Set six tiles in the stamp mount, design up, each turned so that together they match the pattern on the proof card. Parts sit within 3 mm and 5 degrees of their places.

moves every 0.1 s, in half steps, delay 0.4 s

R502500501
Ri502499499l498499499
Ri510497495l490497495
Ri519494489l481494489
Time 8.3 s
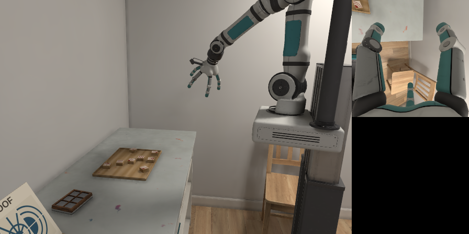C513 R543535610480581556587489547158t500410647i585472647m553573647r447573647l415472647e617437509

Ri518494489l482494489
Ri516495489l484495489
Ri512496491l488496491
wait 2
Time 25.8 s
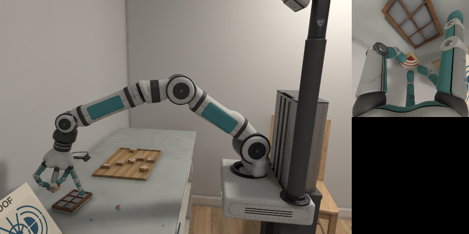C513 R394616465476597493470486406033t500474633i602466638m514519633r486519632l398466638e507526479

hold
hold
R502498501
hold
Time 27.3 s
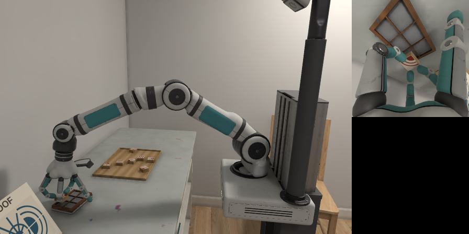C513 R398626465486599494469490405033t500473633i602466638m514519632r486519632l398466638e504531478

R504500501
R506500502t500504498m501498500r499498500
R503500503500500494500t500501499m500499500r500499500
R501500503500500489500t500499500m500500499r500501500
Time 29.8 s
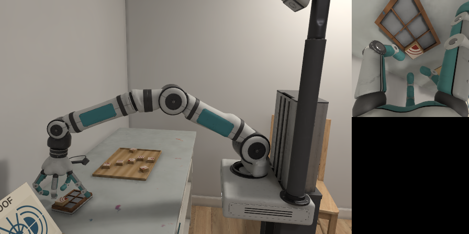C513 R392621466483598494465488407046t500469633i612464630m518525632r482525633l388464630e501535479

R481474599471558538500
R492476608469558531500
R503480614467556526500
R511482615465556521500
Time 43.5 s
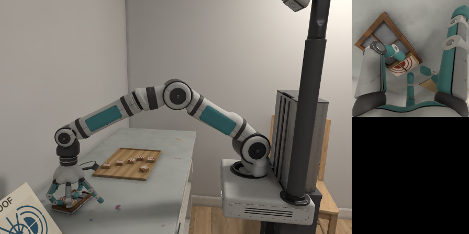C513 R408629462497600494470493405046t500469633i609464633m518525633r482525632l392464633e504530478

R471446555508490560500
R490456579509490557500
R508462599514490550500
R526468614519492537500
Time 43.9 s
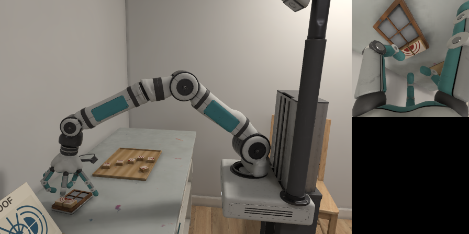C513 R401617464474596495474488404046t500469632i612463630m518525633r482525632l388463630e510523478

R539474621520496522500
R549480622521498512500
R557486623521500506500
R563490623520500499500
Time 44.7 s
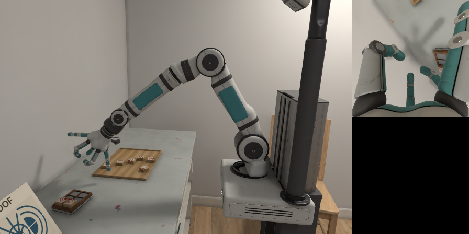C513 R409603510433573510489503401046t500469632i613463629m518525633r482525632l387463629e535503491

R575508615513504483500
R583512611508504477500
R587516604504502472500
R593522594499502463500
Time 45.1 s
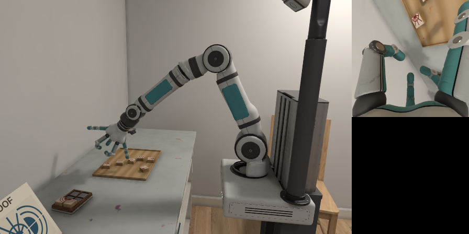C513 R424604537438575521488517402046t500469632i613463629m518525633r482525632l387463629e542500496

R598528581491502456500
R601536561480500450500
R600544541474500450500
R583548518473502456500
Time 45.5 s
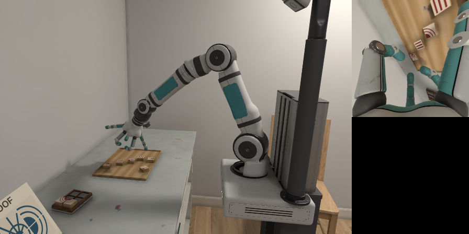C513 R442607560453584525491524403046t500469632i613463629m518525633r482525632l387463629e547499502

R561548501474502465500
R539542493483502477500
R520536492492502486500
R508522495
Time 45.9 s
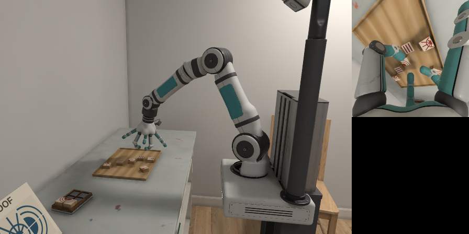C513 R465616572485598511497511401046t500469632i613463629m518525633r482525632l387463629e544502510

R501510496
R501504498
hold
R502498501
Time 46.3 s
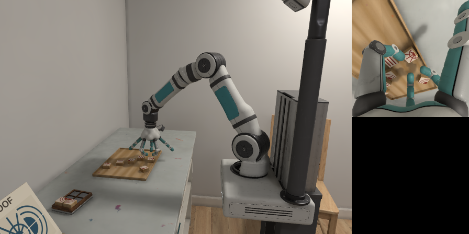C513 R472626570500600500497500400046t500469632i613463629m518525633r482525632l387463629e539506516

hold
hold
hold
R501498498
R501500496
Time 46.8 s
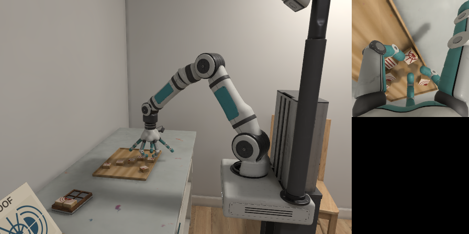C513 R472626570500600500496500400046t500469632i613463629m518525633r482525632l387463629e538507517

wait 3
R502504501
R502512501
R502516501
R502518501
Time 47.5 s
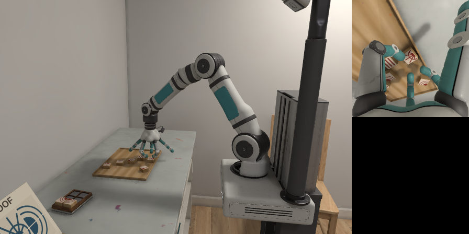C513 R472627570500600500496500400046t500469632i613463629m518525633r482525632l387463629e538507517

R502516501
R502512501t500501500m499499500r500499500
R503506499t500504500m497496500r502496500
R503504499
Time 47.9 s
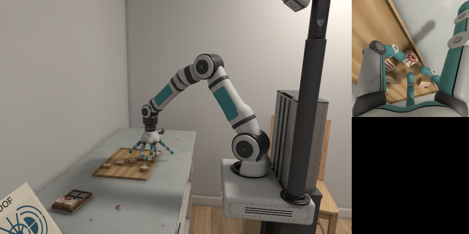C513 R472630570500600500496500400046t500469632i613463629m518525633r482525632l387463629e537508518

Rm497496500r503496500
Rt500503500m497496500r503496500
Rt500505500m497496500r503496500
Rt500505500m497496500r503496500
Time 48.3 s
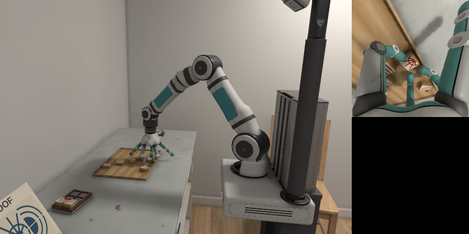C513 R472632570500600500496500400041t500471632i613463629m517523633r483523632l387463629e536509519

R503494499t500501499m500499499r500499499
R503492499t500502497i497501503m499497497r501498497l503501503
R500486500t500503497i494502505m499496497r501497498l506502505
R500480500t500504498i494502505m498496498l506502505
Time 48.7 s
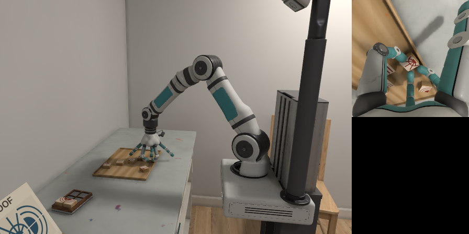C513 R472633570500600500496500400034t500474633i613463629m514520633r486520633l387463629e536509519

R503478499i494502505l506502505
R503482499i494502505l506502505
R500490500t500505497i494502505m499496498l506502505
R500496500i494502504l506502504
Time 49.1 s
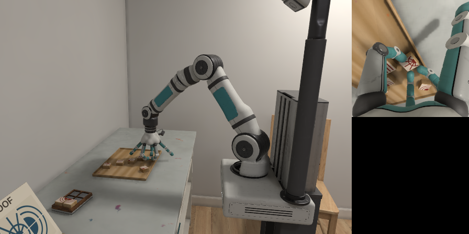C513 R472630570500600500496500400033t500473633i609465633m513519633r486519632l391465633e537508518

hold
hold
R500482500i496501502l504501502
R494464504502500505500i495502503l505502503
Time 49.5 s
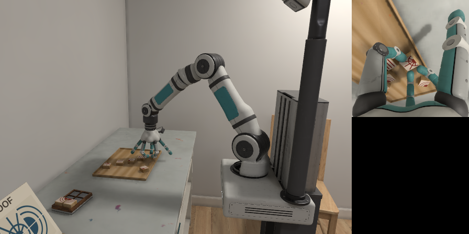C513 R472628570500600500496500400033t500474633i602467638m513519633r486519633l398467638e538507517

R471450511514500520500
R446442514526502535500
R423446500531504543500
R408456479529506549500
R401464457523504549500
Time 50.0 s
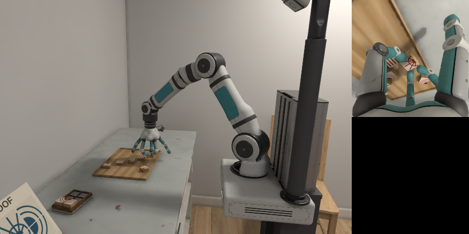C513 R471624571498600501496501400033t500474633i597468641m513519633r486519633l403468641e539506516

R403470439514502543500
R409476424505502538500
R412482414499500532500i499500500m500496498r500496498l501500500
R417484406493498525500
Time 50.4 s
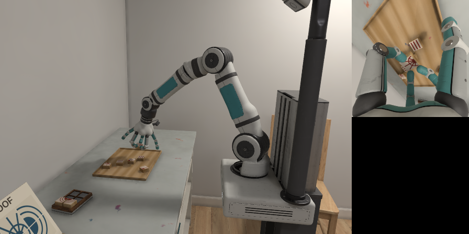C513 R454613571469593522490520402033t500474633i594470643m513519633r487519633l406470643e545501508

R424488400489498519500
R427490397486498514500
R428492395485498512500
R430496394484498509500
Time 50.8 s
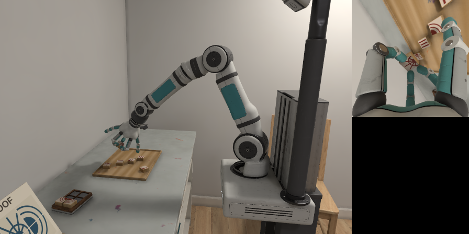C513 R433607556445579527483521404033t500474633i594470643m513519633r487519633l406470643e543500502

R435500393482498508500
R437502392481498506500
R440502391480498501500
R446506391481500493500m501496498r499496499
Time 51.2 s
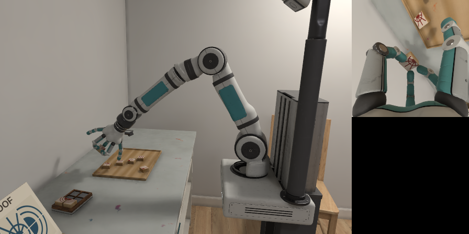C513 R415605533436574520482510402033t500474633i593470643m513519633r487519633l407470643e537502497

R455512392481502487500
R466516394481504476500
R481520399483506466500
R501526415484506456500
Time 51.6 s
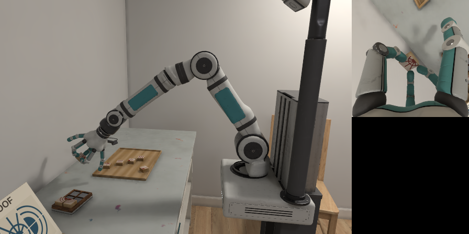C513 R401605509433574509482496402033t500474633i593470643m513519633r486519633l407470643e529506492

R520532435486504450500
R530536458489500453500
R534540476493498461500
R526536493496498475500
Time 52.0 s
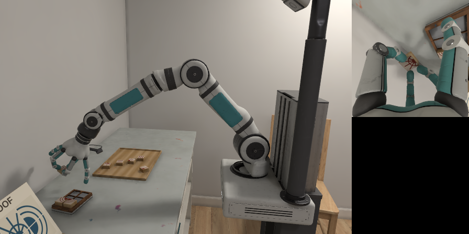C513 R393610485448586501477487404033t500474633i593470643m514519633r486519633l407470643e519514485

R516530502500498487500
R509518503500500496500
R506508502
R503502503500500500500
